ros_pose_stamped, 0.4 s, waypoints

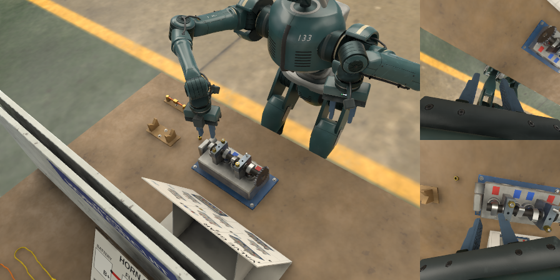R 522 -54 172, 0 0 -100, -38 93 0, 32. L 329 318 313, 1 -1 -100, 31 -95 2, 40. Base. Camera 1056 628 1141, -41 -51 -76, -66 73 -14
right_pose: {position: {x: 0.5217, y: -0.0541, z: 0.1725}, orientation: {x: 0.192, y: -0.981, z: 0.000, w: 0.000}}
right_gripper: {position: 0.0321}
left_pose: {position: {x: 0.3287, y: 0.3183, z: 0.3130}, orientation: {x: 0.988, y: 0.155, z: 0.004, w: 0.008}}
left_gripper: {position: 0.0402}
base: {forward: 0.0000, left: 0.0000, turn_left: 0.000}

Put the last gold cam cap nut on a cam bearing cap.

right_pose: {position: {x: 0.4966, y: -0.1112, z: 0.1456}, orientation: {x: 0.407, y: -0.913, z: -0.001, w: -0.001}}
left_pose: {position: {x: 0.3286, y: 0.3183, z: 0.3130}, orientation: {x: 0.988, y: 0.155, z: 0.004, w: 0.008}}
base: {forward: -0.0002, left: 0.0001, turn_left: 0.000}
